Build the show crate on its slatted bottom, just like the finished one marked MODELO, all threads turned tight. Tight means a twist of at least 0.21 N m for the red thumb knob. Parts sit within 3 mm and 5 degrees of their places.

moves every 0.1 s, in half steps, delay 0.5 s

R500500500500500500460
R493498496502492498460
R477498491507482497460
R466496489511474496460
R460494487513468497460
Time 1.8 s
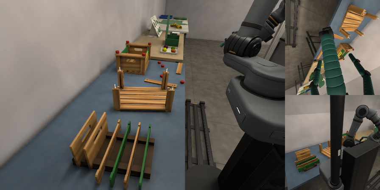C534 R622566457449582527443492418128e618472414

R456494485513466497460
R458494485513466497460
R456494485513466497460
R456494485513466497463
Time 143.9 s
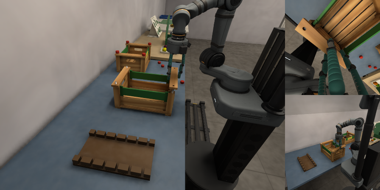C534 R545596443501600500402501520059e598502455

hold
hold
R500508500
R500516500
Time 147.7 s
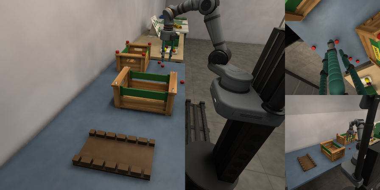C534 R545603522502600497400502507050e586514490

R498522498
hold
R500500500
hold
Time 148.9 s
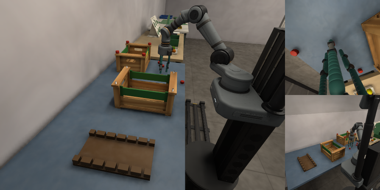C534 R545630531501600499400501504050e580524500

hold
hold
R500500500500500500460
R500500500500500500460
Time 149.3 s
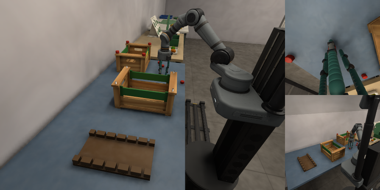C534 R544639531500600498400500505050e578528502

R500500500500500500460
R500500500500500500460
R500500500500500500460
hold
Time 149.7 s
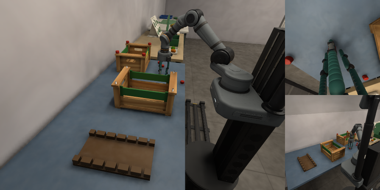C534 R544640531500600498400500505050e577529503

hold
hold
hold
hold
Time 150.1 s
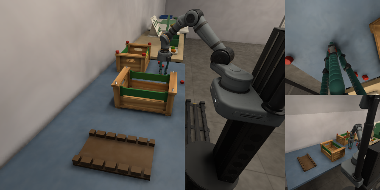C534 R544641531500600498400500505029e577529503

hold
hold
R500474500
R500448500500502500500
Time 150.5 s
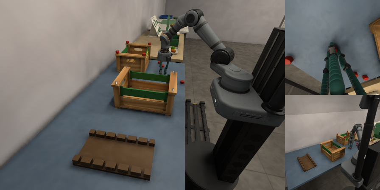C534 R544641531500600498400500505027e578529503

R500428500500504500500
R500420500498506500500
R500432500498506498500
R500450500500504498500
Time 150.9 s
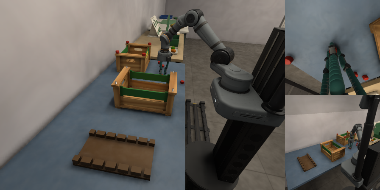C534 R544639531500600498400500505027e578527502

R500474500
hold
hold
hold
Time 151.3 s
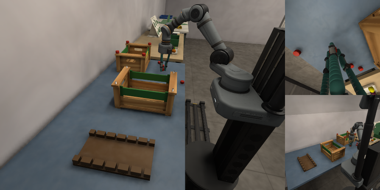C534 R544623531500600498400500509027e582521498

hold
B500505500
B500517500
B500532500
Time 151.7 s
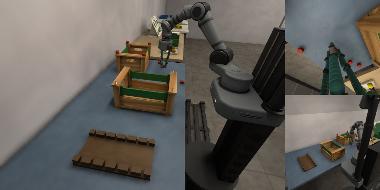C534 R544619531500600499400501510027e583519497

B500544500
B500549500
B500547500
B501537500
R502500502 B501521500
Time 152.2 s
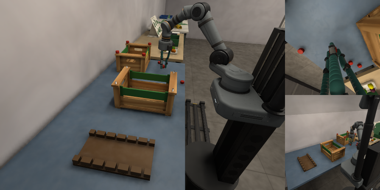C534 R544620529500600498400501510027e582519494

hold
hold
hold
hold
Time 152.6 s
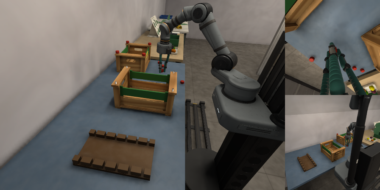C534 R539619506501600499400501510027e577519470

R498498498500500500500
hold
hold
hold
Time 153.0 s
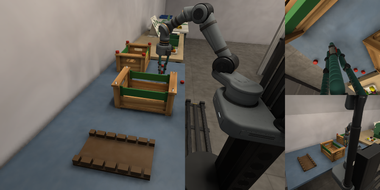C534 R538619504500600498400500510027e576519469

hold
R508480483500502500500
R514458462500504500500
R522438445500506500500
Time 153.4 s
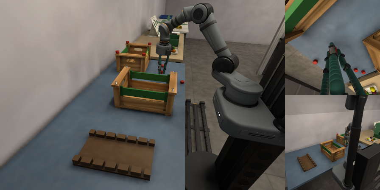C534 R538619504500600498400500510027e576519469

R526428438498508498500
R526426434498510498500
R527424432498510498500
R527424430497508497500
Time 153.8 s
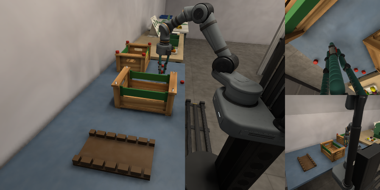C534 R539616501500600499401500511027e579516465

R527426430497508497500
R527432432497508497500
R524442438498508498500
R518468453
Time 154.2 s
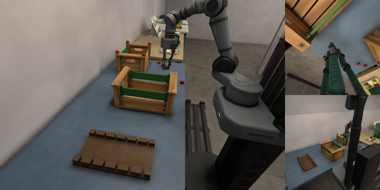C534 R544601488499600500401500517027e590507453

R511492468497502497500
R505510485497502497500
R501518496
R500514500
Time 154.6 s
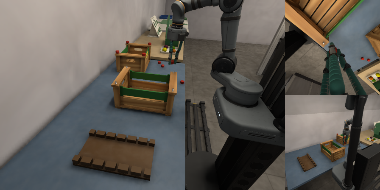C534 R551585473500600499403500523027e601503442

hold
hold
hold
R500518500502500500500
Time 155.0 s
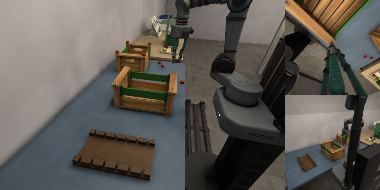C534 R553583468501600498403501525027e603502440

R500538500502500502500
R500542500502500502500
R502536500
R502528500
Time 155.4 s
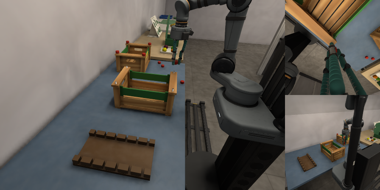C534 R553585468501600498403501525027e602502440

R500520500
R500516502
R500514500500496500500
R500508500502474500500
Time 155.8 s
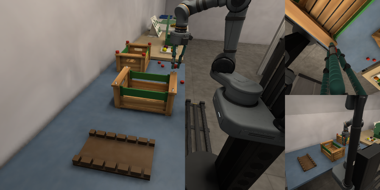C534 R553592468500600499403500525027e602502440

R500502500502452500500
R500500500500442500500
R500500500500444498500
R500500500500466498500
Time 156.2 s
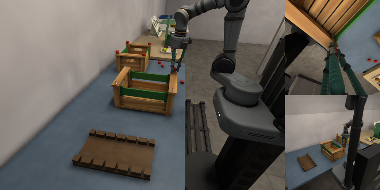C534 R553597468500600499403500524027e601503441

R500498500500490500500
hold
hold
R500504500
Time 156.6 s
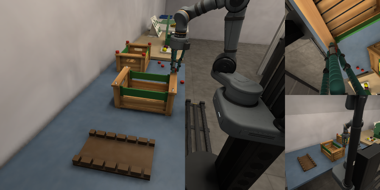C534 R553598468500600500401500489027e601503442

R500508500
R500508500
R500506500500506500500
R500502500500544500500
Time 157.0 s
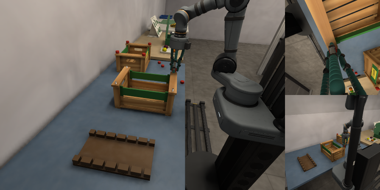C534 R553598468500600500402500480027e601503442

R500502500500586502500
R500502500500604502500
R500502500498608502500
R500502500497608503500
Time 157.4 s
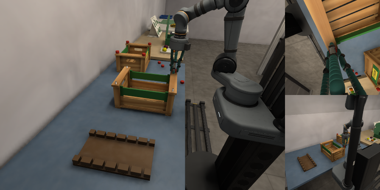C534 R553599468500600500402500481027e601503442

R500502500499608504500
R500502500499608504500e504498493
R500502500499608506500
R500502502499606506500
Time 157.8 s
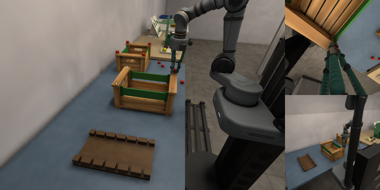C534 R553599468500600500409500542027e600503441

R500502502499606506500
R500502502499606506500
R500502502499608506500
R500502502499608506500
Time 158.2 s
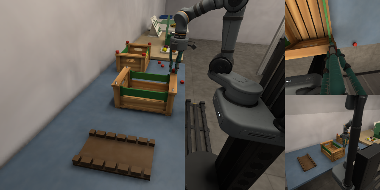C534 R553599468500600500470500595027e599502439

R500502502501606506500
R500502502501606504500
R500502502501608504500
R500502502501608504500
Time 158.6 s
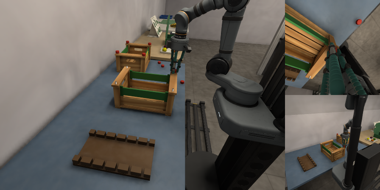C534 R553599468499600501548500588027e597502436

R502500502501608504500
R502500502501608504500
R502500502501606504500
R502500502501606504500
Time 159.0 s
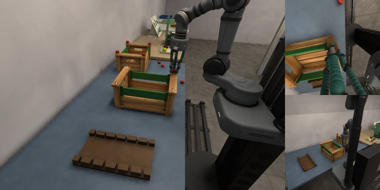C534 R553599468499600502599500515027e594502431

R502500502501606504500
R502500502501608504500e490500488
R502500502502608502500
R502500502502606502500
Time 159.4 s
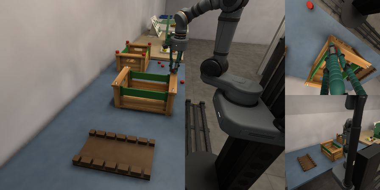C534 R553599468500600502584501446027e591502428

R502500502502606502500
R502500502502608502500
R502500502502600502512
R503500503502560502500
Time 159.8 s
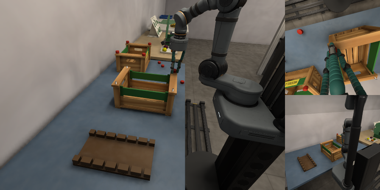C534 R553599467501600501518501402027e587502425

R503500503502520502500
R500500500
hold
hold
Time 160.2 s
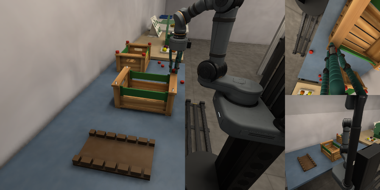C534 R553599467502600500441501419027e582502423

hold
hold
R500500500502454500500
R500500500502408498500
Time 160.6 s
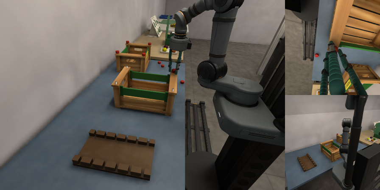C534 R553599468501600501428501431039e582502422

R500500500500392498500e520500512
R500500502500392498500
R500500502500392498500
R500500500500392498500
R500500498500390500500
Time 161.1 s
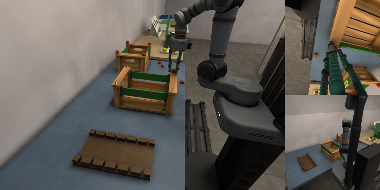C534 R553599468501600501438502421039e582502422

R500500500500390500500
R500500500500392498500
R498500500500392498500
R498500500500392498500e526500522
